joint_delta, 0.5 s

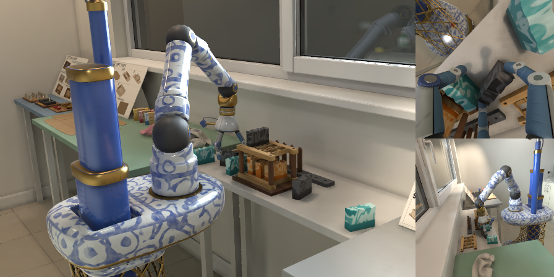R joints -51 38 -25 100 20 53 -1, 431 248 56, -11 -5 -99, 94 32 -12, 81, tips 0 -45 146, 45 21 147, -46 20 147. Torso joints 457. Base. Camera -615 -1195 627, 53 80 -27, 82 -57 -5

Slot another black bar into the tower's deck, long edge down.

R495478493496486522506493t500495500i497507500m504508500 B500500500
